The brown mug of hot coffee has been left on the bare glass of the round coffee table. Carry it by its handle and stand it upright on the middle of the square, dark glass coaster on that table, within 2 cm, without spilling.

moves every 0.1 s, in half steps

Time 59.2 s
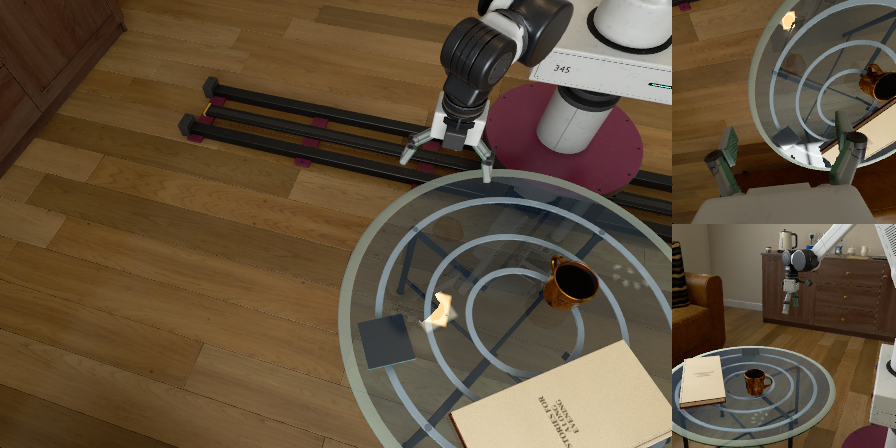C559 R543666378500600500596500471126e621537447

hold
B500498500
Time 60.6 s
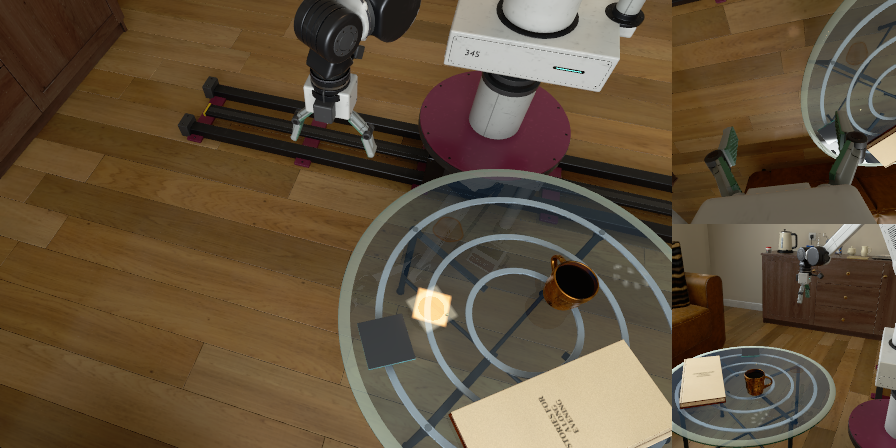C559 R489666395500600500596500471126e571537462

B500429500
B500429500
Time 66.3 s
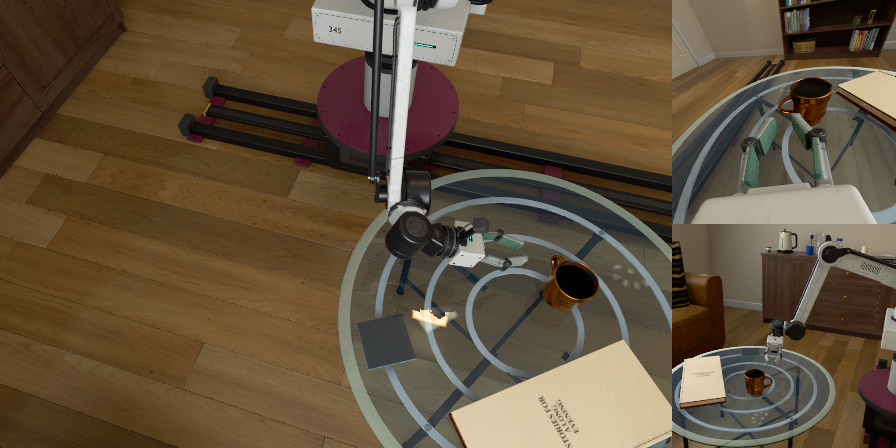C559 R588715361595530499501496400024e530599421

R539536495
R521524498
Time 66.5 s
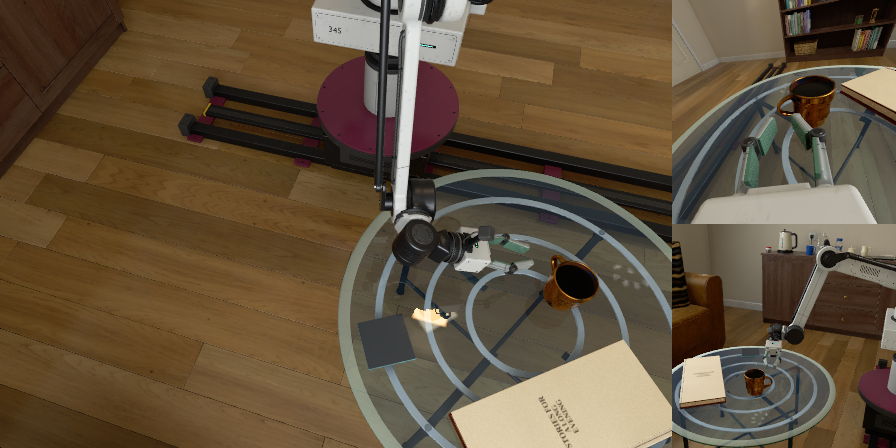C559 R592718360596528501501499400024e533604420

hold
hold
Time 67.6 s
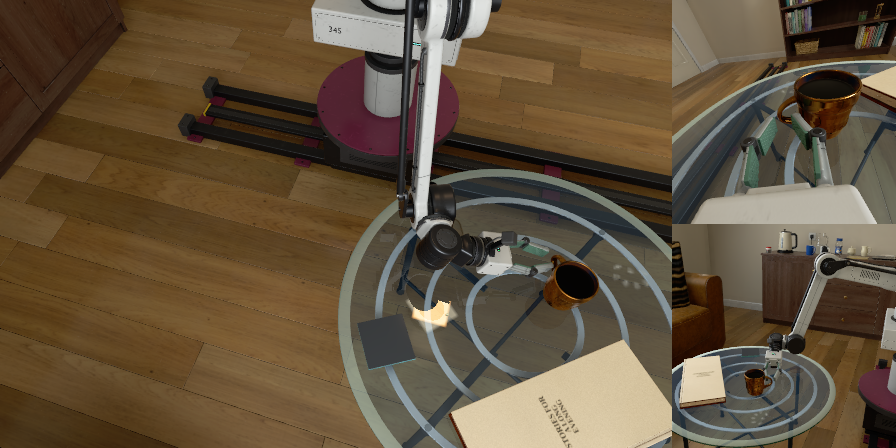C559 R606726362596527501501501400024e541611419

hold
hold
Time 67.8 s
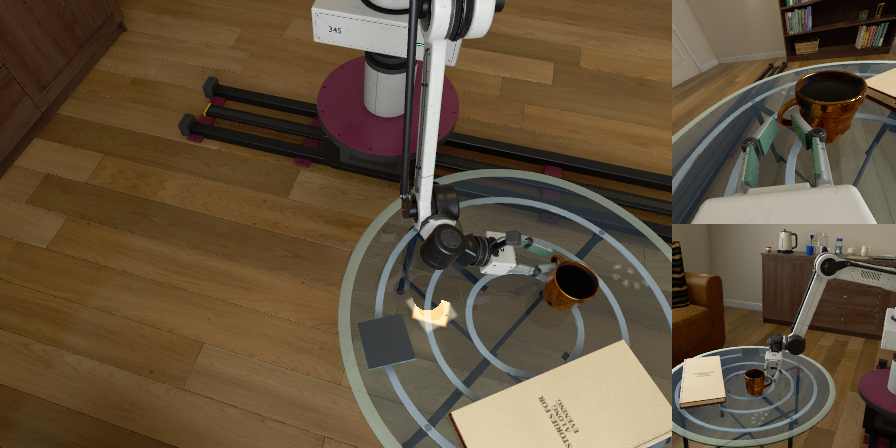C559 R608726362596527501501501400024e543611419

R502500501
hold
hold
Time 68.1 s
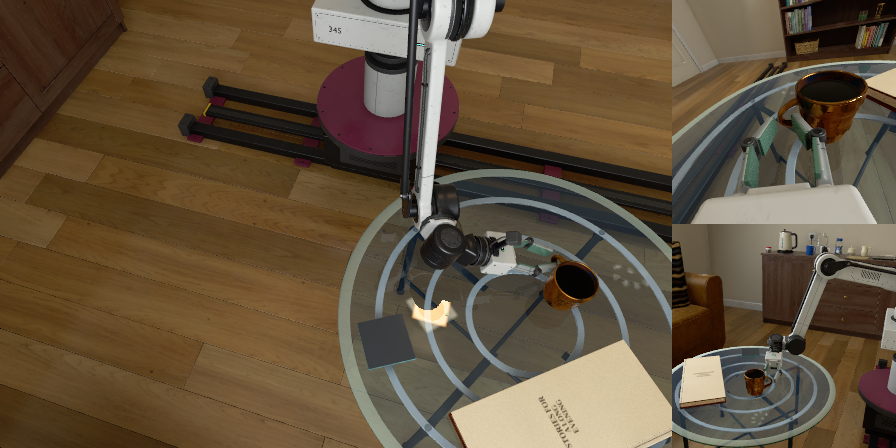C559 R608726362596527501501501400024e543611419

hold
R503498500
R507496500499500502500
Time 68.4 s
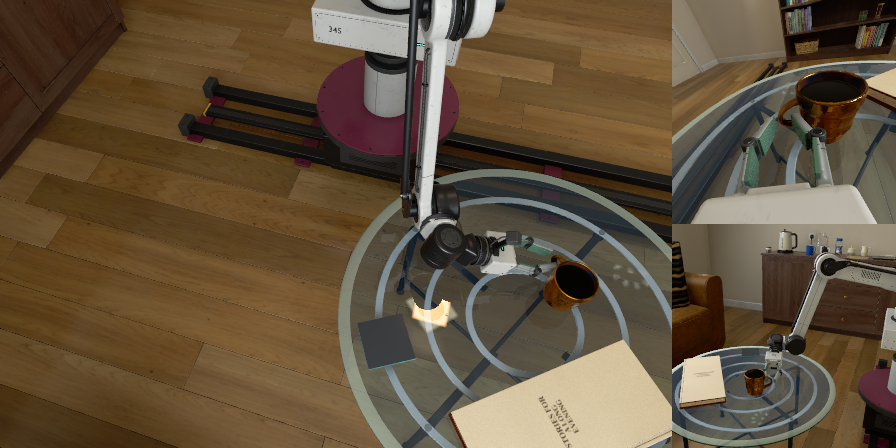C559 R608726362596527501501501400024e543611419

R513496502
R518498503
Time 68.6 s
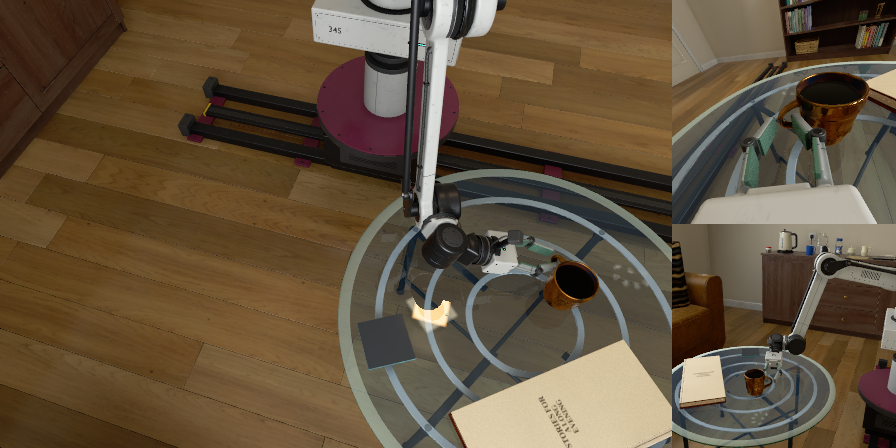C559 R609726362596528501501500400024e543611419

R518500503
R513500502
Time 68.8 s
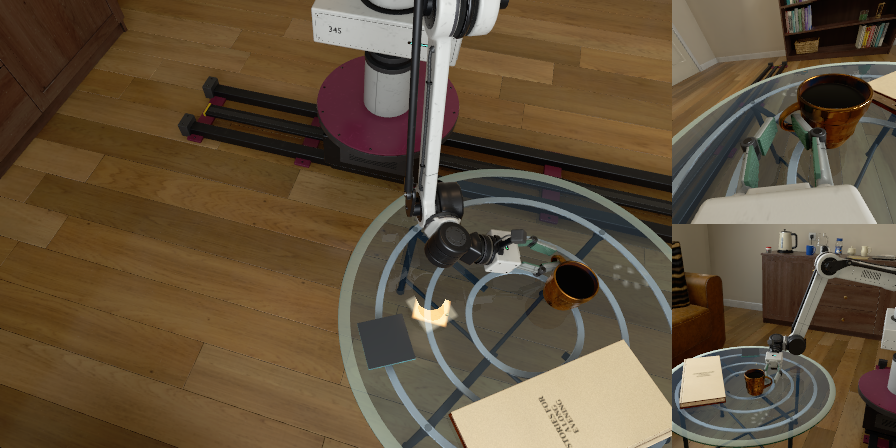C559 R610726363596528501501500400024e544610419

R509500502
hold
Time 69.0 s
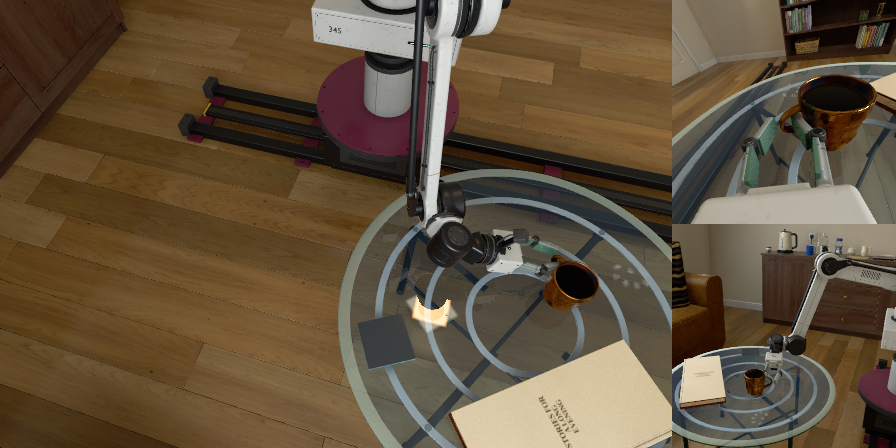C559 R611726363596528501501500400024e545610419

hold
R502500501500500500476
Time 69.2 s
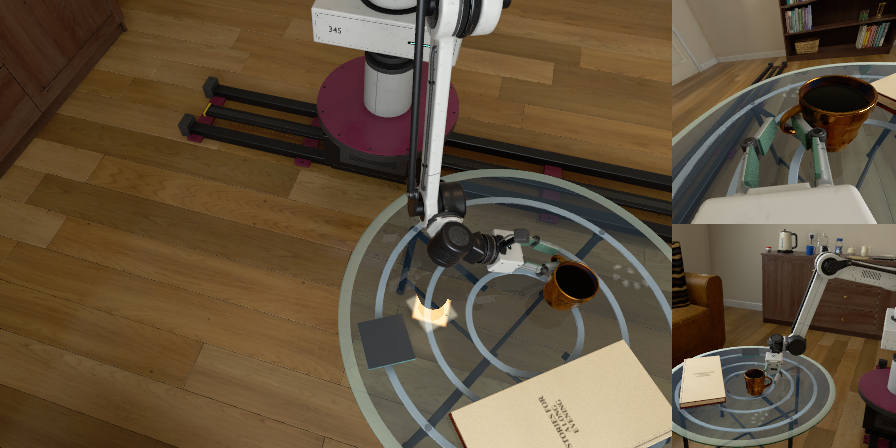C559 R611726363596528501501500400024e545610419

hold
hold
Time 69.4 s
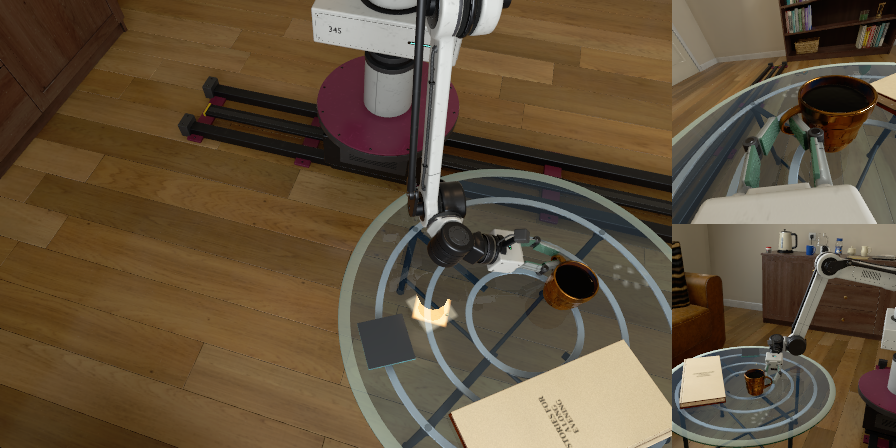C559 R611726363596528501501500400016e545610419

hold
hold
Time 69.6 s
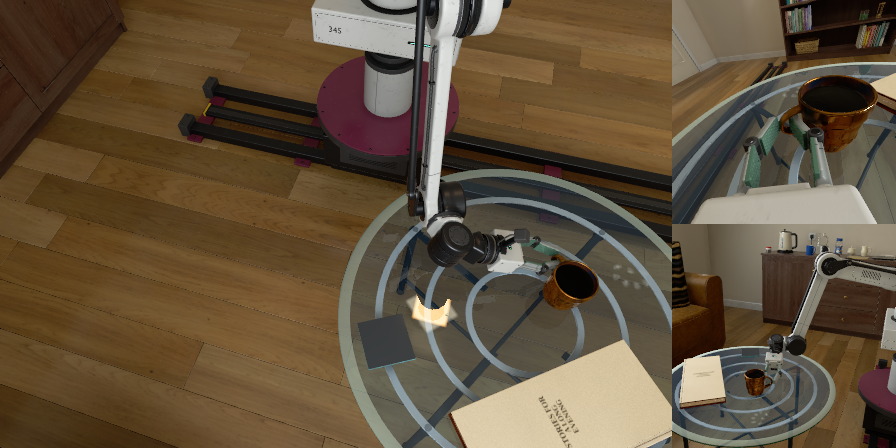C559 R611726363596528501501500400016e545610419

hold
hold
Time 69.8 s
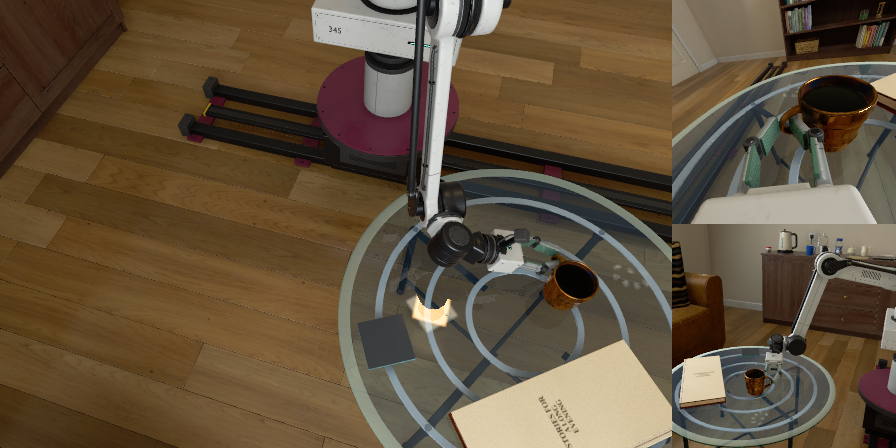C559 R611726363596528501501500400015e545610419

hold
hold
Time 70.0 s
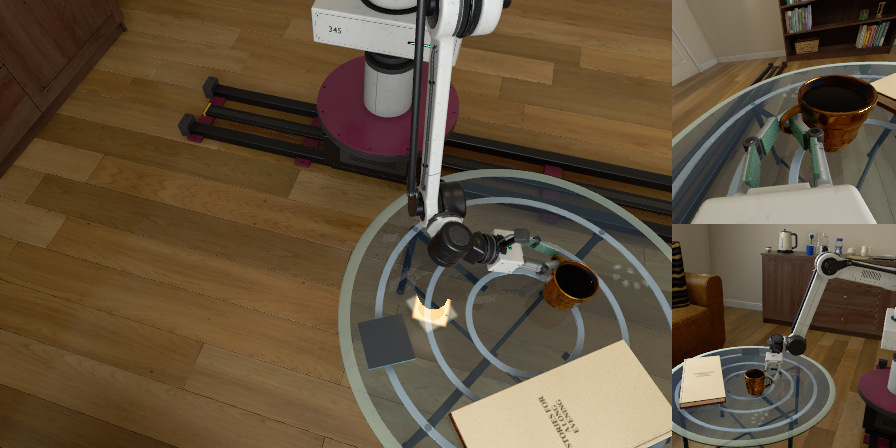C559 R611726363596528501501500400015e545610419

hold
hold
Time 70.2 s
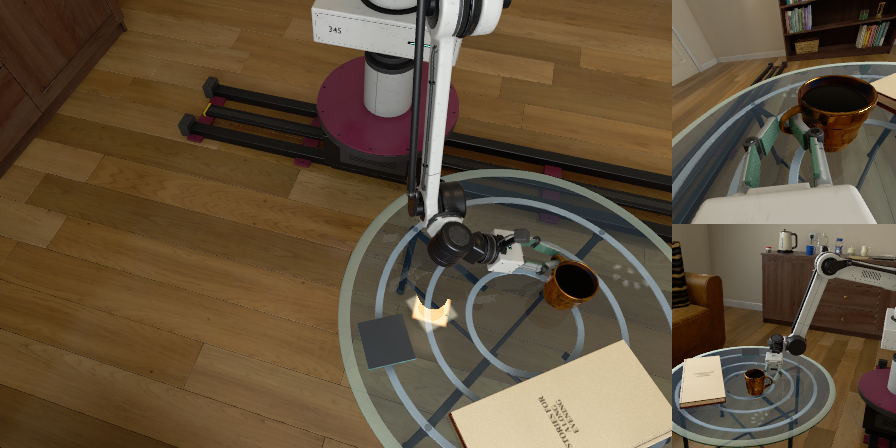C559 R611726363596528501501500400015e545610419

R500492500
R500480500
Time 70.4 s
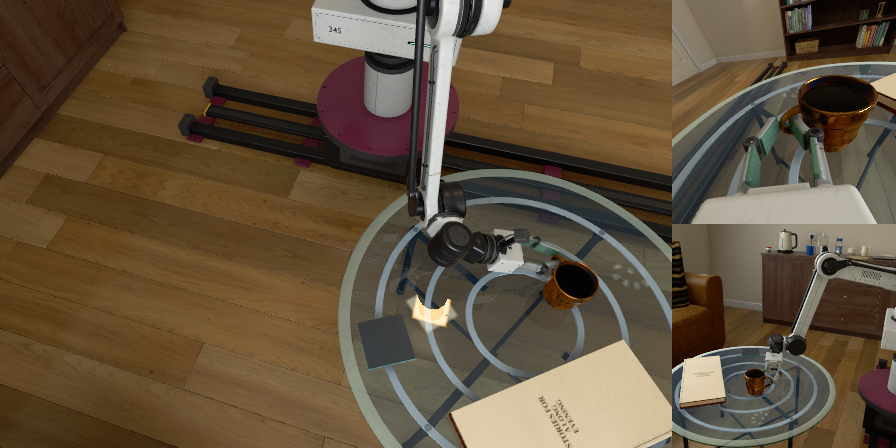C559 R611726363596528501501500400015e545610419

R500460500498500499500
R500444500
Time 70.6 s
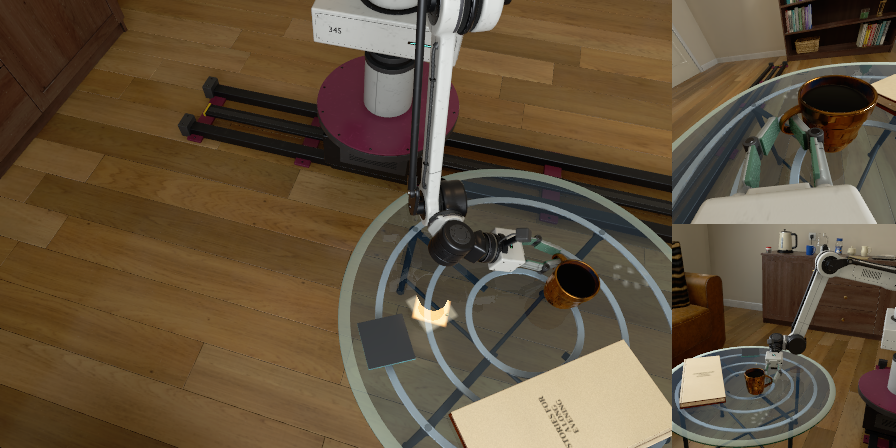C559 R612725363596529501501501400015e545608420

R498440499
R498446499
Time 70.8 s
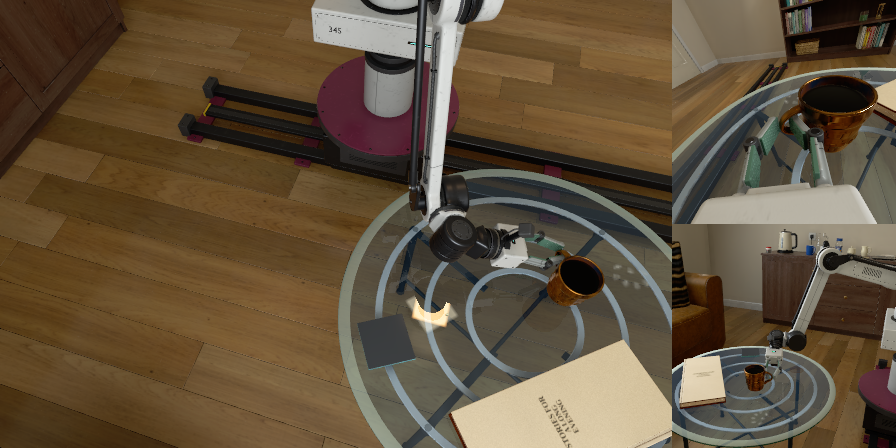C559 R612719363596528501501501400015e545604421

R500464500497500498500
hold
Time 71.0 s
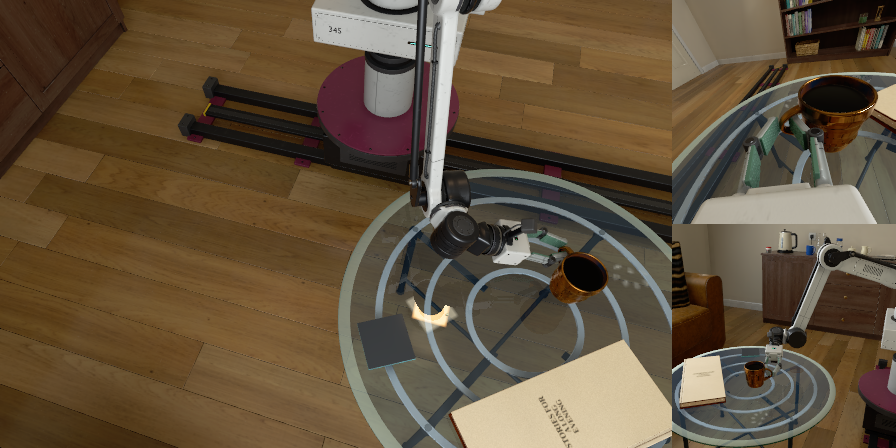C559 R611716363596528501501501400015e545600421

hold
hold
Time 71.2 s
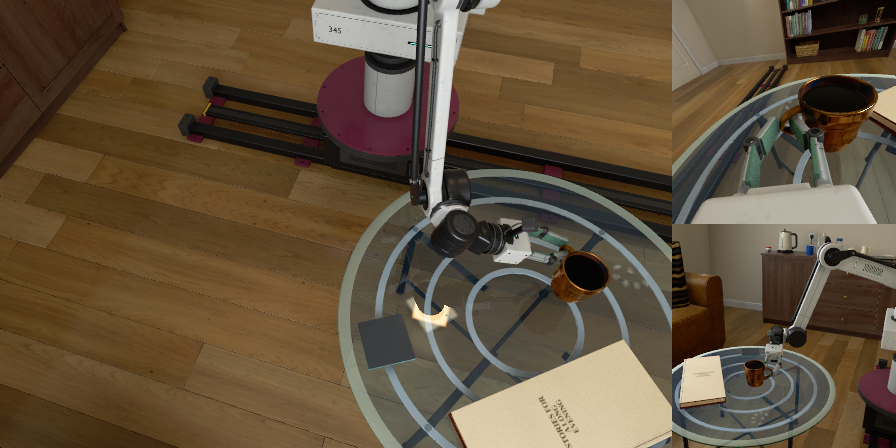C559 R612715363596528501501501400015e545600421

hold
R493498500496502499500
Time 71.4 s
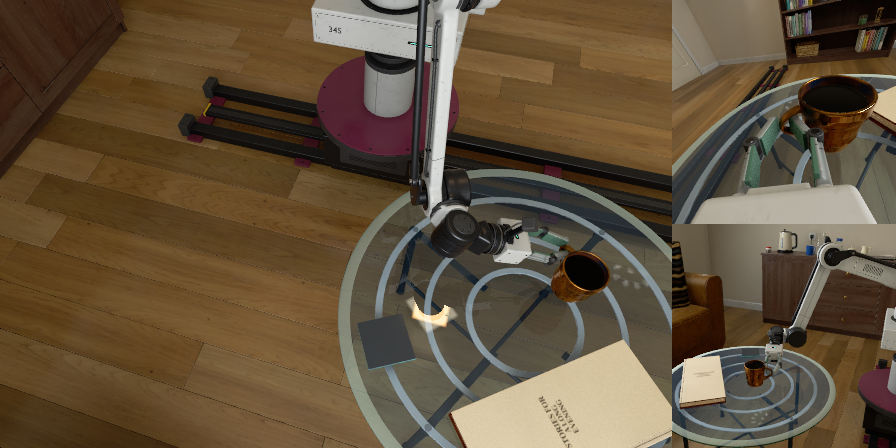C559 R612715363596528501501501400015e545600421

R485498496
R470498493496504499500
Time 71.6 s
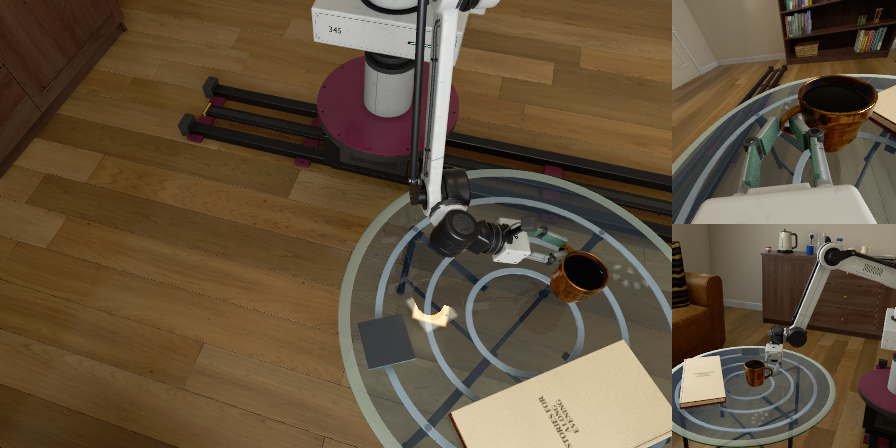C559 R611715363596528500500500400015e545600421

R458496489497506498500
R444496485497510498500
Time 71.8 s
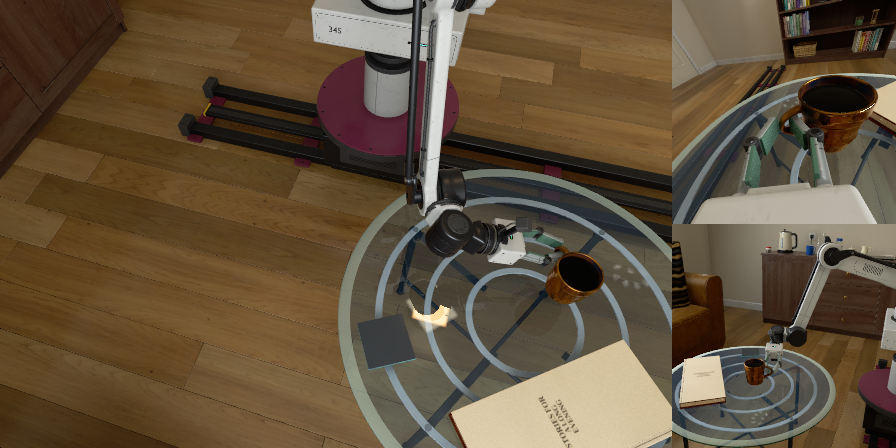C559 R608715362596528499499500400015e543600421

R429496481498512499500
R415498476498514499500
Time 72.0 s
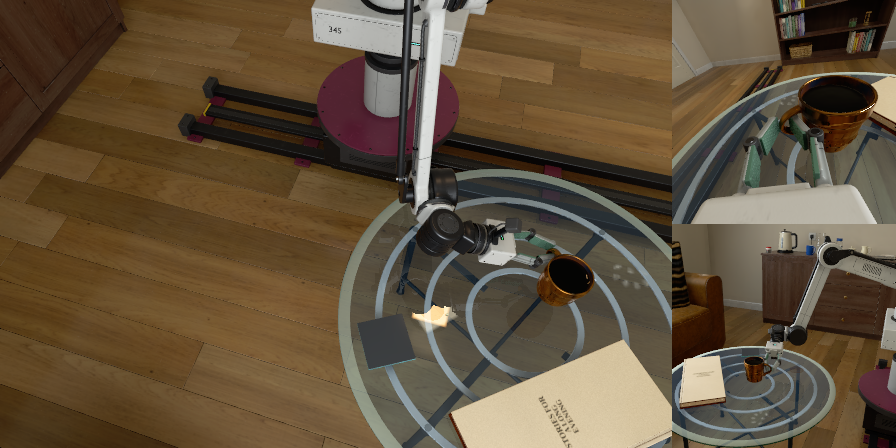C559 R603715360596528496496500400015e539600421

R406498474497514500500
R400498472497516500500
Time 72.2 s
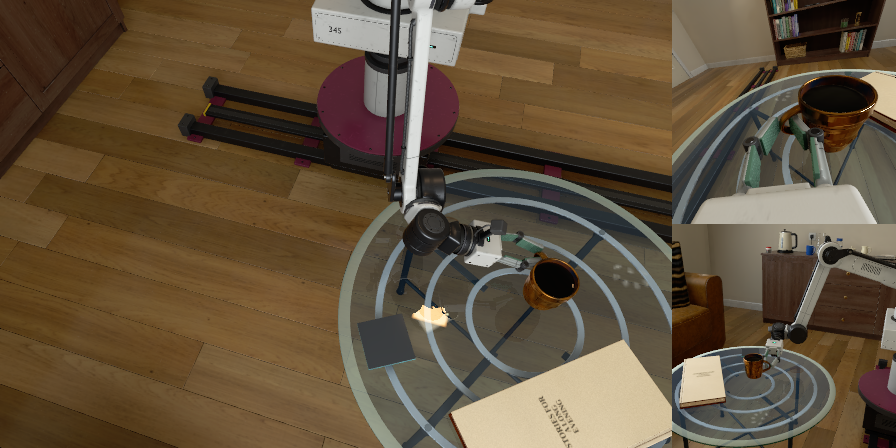C559 R595715358596528492492500400015e535599421

R398496473497516500500
R396496472497516500500
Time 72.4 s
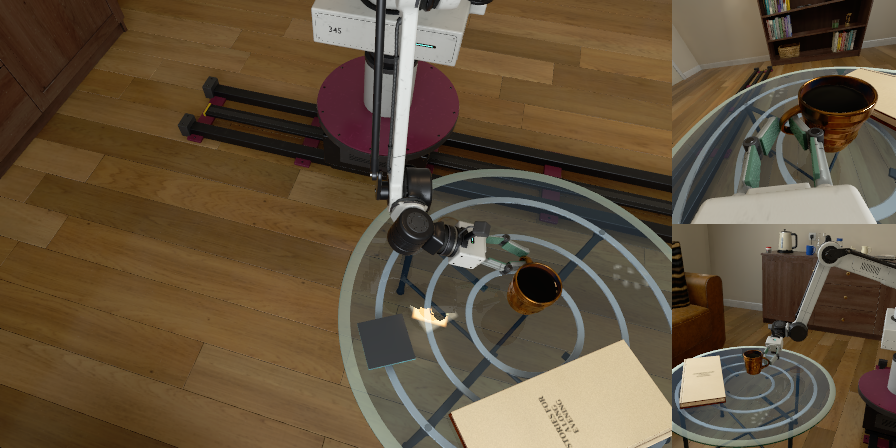C559 R587715356595528488487500401015e530599421

R396498472497516498500
R397498470497516498500
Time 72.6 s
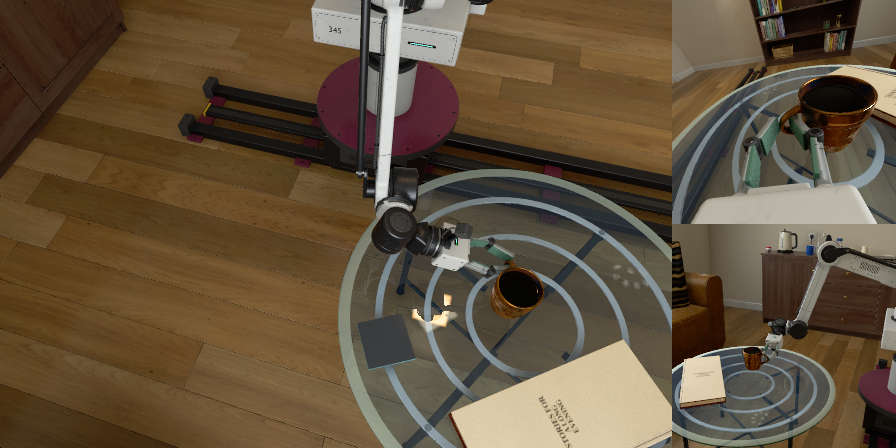C559 R579714354595528483483500402015e524599421

R397498470498516499500
R397498470497516500500
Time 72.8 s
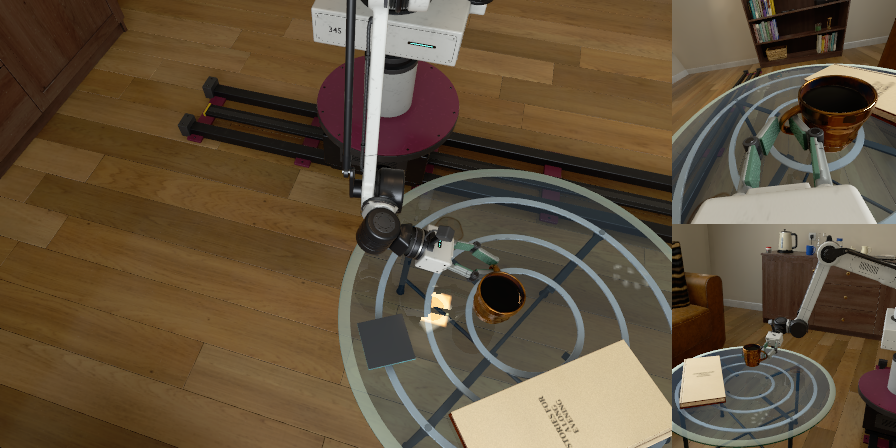C559 R571715352594527479478500402015e519600422

R397498470497516500500
R397498470497516500500
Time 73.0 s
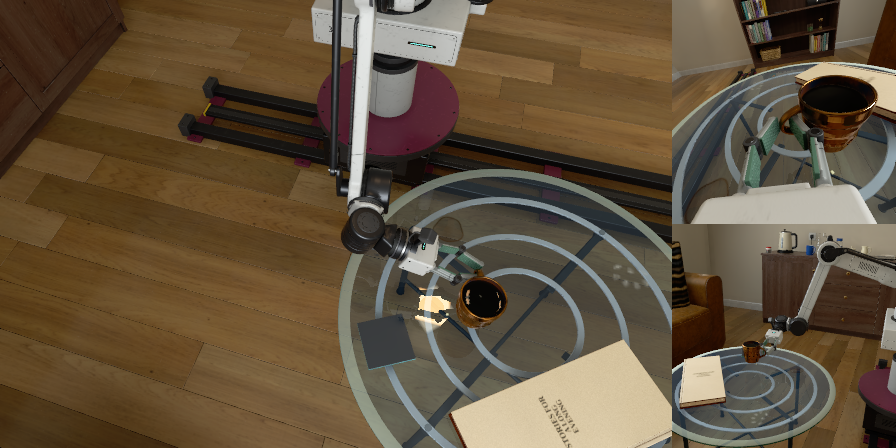C559 R562715349593528475474500403015e515600422

R397496470497516500500
R396498472497516500500
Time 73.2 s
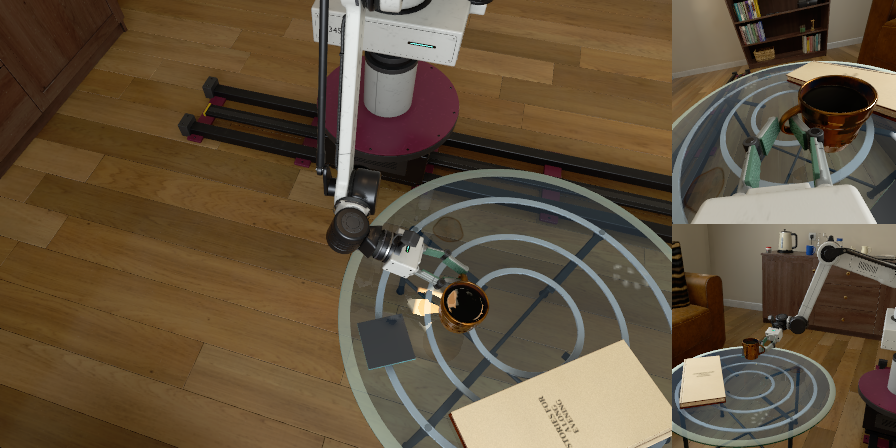C559 R556715347592528472471500404015e510600423

R394500470497516500500
R396504469497516500500
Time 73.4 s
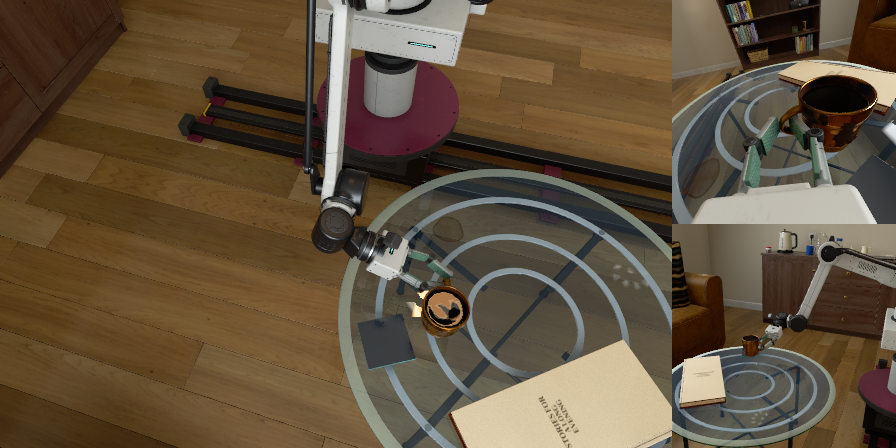C559 R546715344590528467465500406015e505601424

R399508468497516500500
R406516472497514500500
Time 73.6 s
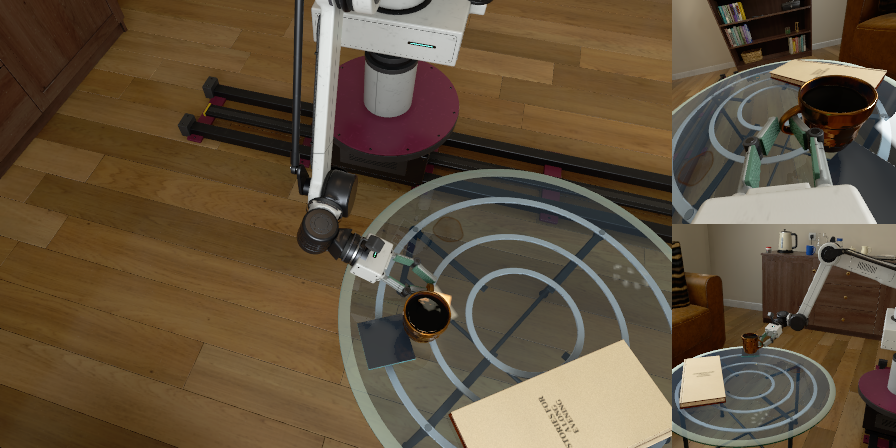C559 R539715342589528464462500407015e501602425

R415522476497514500500
R433528479497512500500
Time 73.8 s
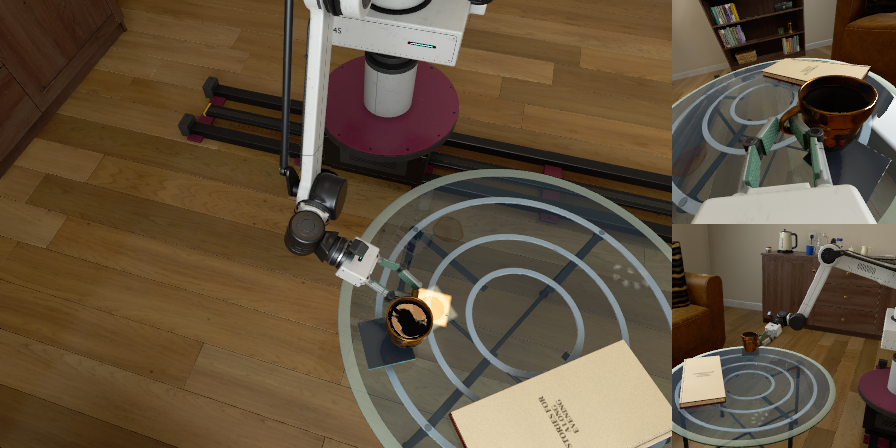C559 R532717340587528460459500409015e497604426

R449532484497510500500
R467534490
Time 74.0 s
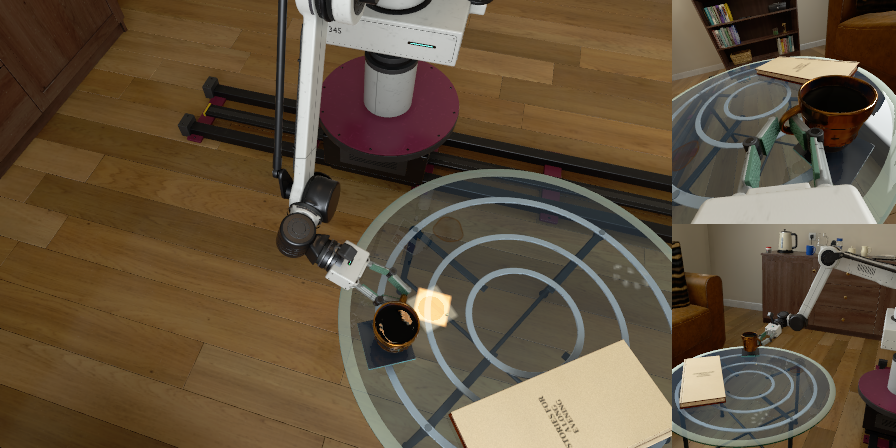C559 R525720338586528457455500411015e495607426

R479530494
R490522497
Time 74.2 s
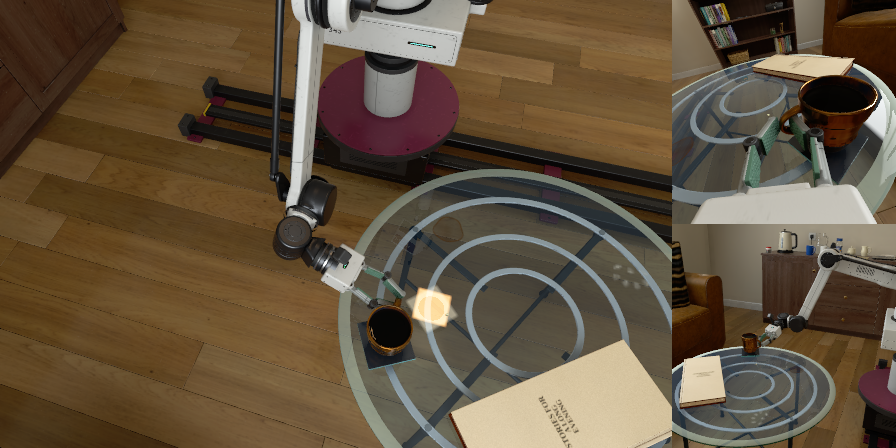C559 R524722338585528456454500411015e493610426

R496514499
hold
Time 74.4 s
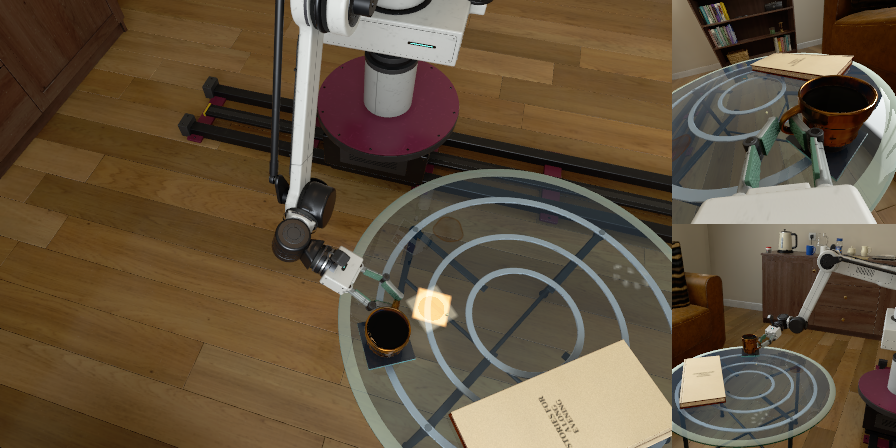C559 R523724337585528456454500411015e493611425

hold
hold
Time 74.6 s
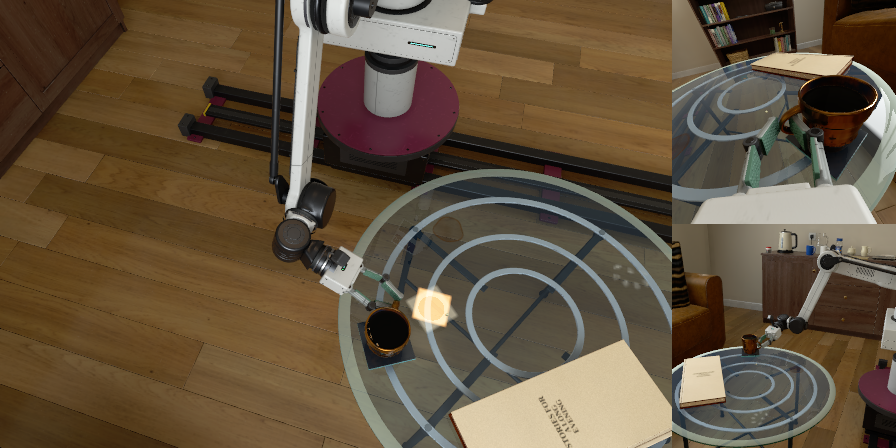C559 R523724338585528456454500411015e493612425

hold
hold
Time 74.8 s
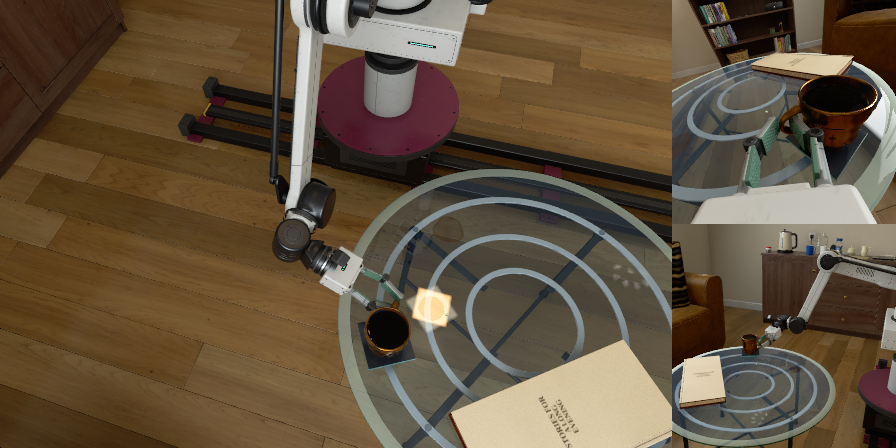C559 R523724338585528456454500411015e493612425

hold
hold
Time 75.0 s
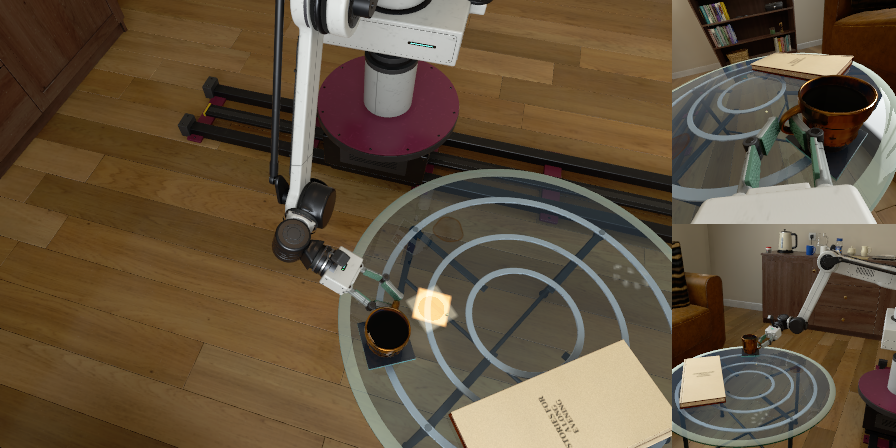C559 R523724338585528456454500411015e493612425

R500502500500502500510
hold
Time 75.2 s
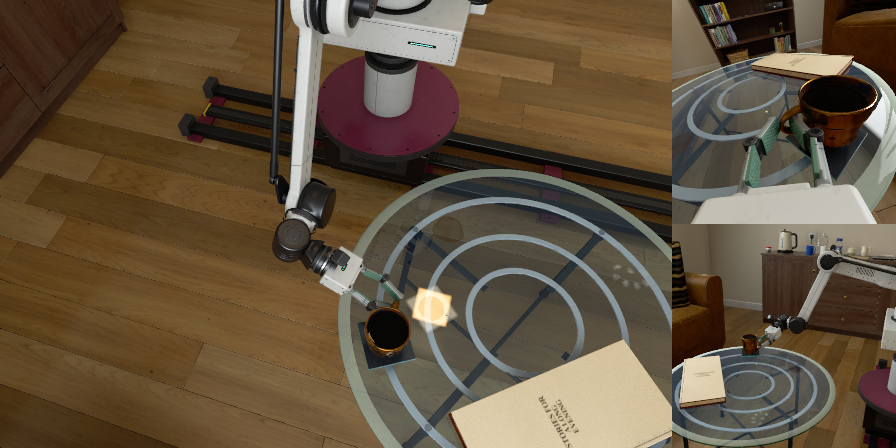C559 R523724338585528456454500411015e493612425

R500500500
hold
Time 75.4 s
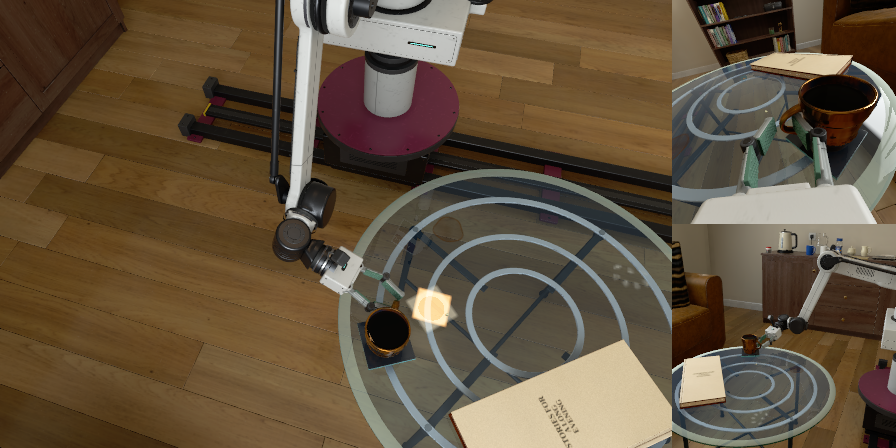C559 R523725338585528455453500411026e493612425

hold
R498500499
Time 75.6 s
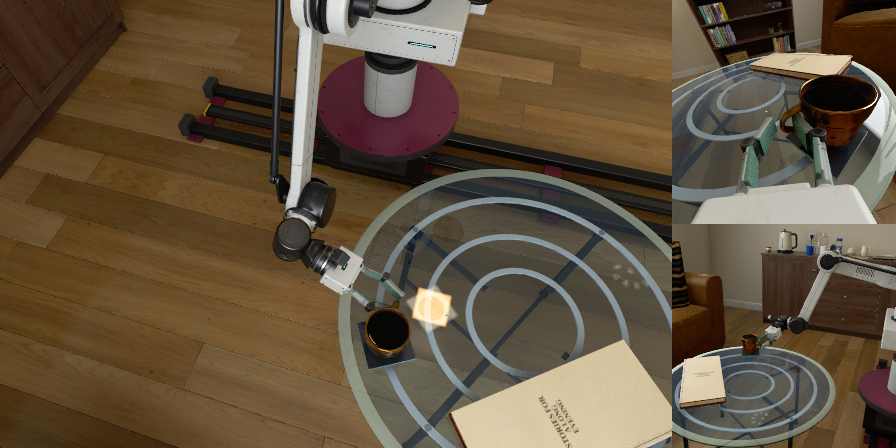C559 R523725338585528455453500412026e493612425

R492500501
R482500504
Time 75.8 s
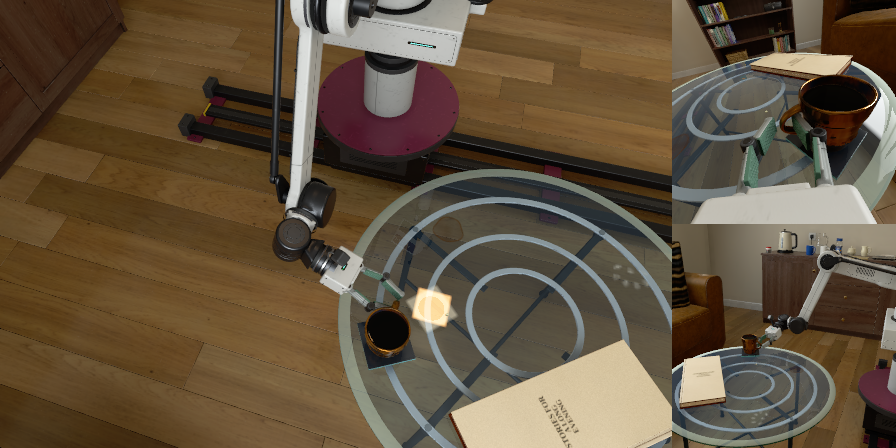C559 R523725338585528455453500412026e493612425

R466498512
R448496519500500500537
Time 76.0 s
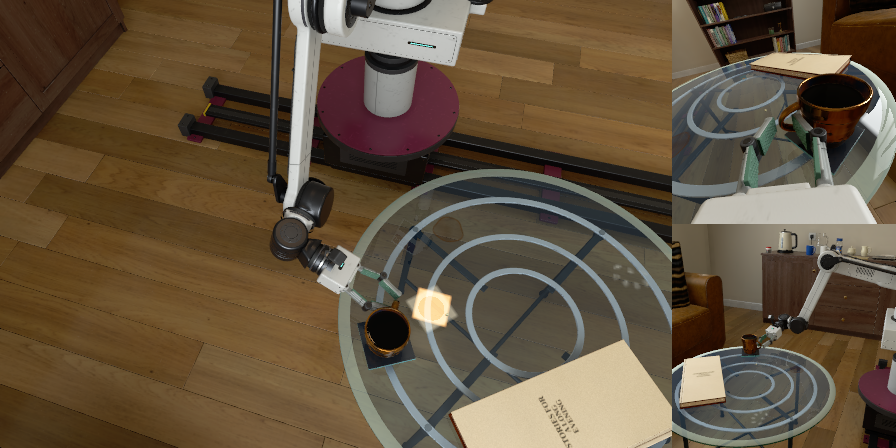C559 R521724338585528455453500412026e492612426

R432480527
R423458529
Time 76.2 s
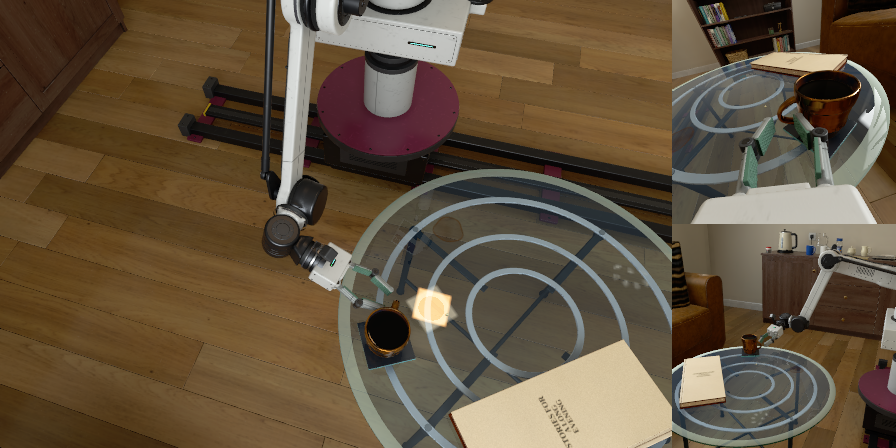C559 R517724340585528455453500412030e489611427

R430426527
R440404523
